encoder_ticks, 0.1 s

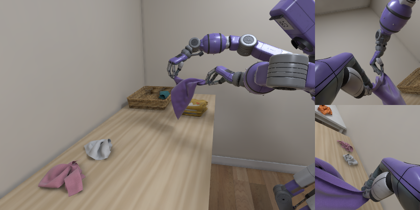R joints 147 19 -139 42 -15 46 131, 743 -157 1115, 23 4 -97, 69 69 19, 0, tips 13 41 124, 21 49 125, 4 50 125, -12 47 121. L joints 139 42 -113 134 -7 -61 111, 528 -17 1121, 70 -41 -59, -51 29 -81, 0, tips 9 -37 125, 18 -45 123, 5 -50 126, -13 -47 122. Torso joints 395. Base. Camera 495 1039 1333, 27 -91 -30, -96 -27 -3
3723,2265,464,2523,1873,2570,3534,0,13,41,124,21,49,125,4,50,125,-12,47,121,3630,2526,763,3578,1970,1356,3306,0,9,-37,125,18,-45,123,5,-50,126,-13,-47,122,395,0,0,2048

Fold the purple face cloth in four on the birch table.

3711,2253,469,2483,1863,2597,3508,0,18,63,115,20,36,120,4,44,122,-12,47,121,3613,2535,762,3563,1928,1404,3313,0,17,-63,115,20,-36,119,5,-41,121,-13,-47,122,395,0,0,2048
